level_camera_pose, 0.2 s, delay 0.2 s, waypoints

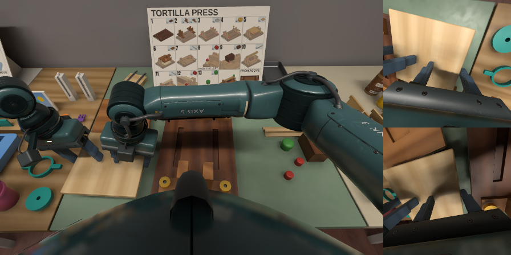R -154 431 241, -21 98 2, 98 21 -5, 64. L -275 429 249, 21 98 -1, -98 21 4, 65. Base. Head 0 51. Camera 504, 0 78 63, 100 0 0
R462608310479598502598521495064 L431607312521598499402521504065 B500500500 E500500

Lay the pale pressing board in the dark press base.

R471605326475597501597525495060 L445605328524597498403524505060 E501499
